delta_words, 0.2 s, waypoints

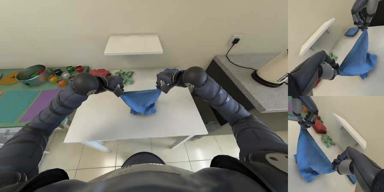R 86 398 357, -9 98 15, -51 -17 84, 0, tips 15 42 125, 21 53 126, 5 51 127, -12 47 122, -28 49 109. L -127 404 333, 5 99 12, -35 13 -93, 0, tips 15 -40 125, 22 -50 126, 8 -50 126, -13 -47 121, -28 -49 109. Base. Camera 652, 0 80 60, 100 0 0

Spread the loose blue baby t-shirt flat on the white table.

R right 5 up 31 near 3 ccw 1t505539478i497475488m500486491r500500500l500500500 L right 3 up 31 cw 2t505462479i496523488m497512493r500500500l500500500 B500500500
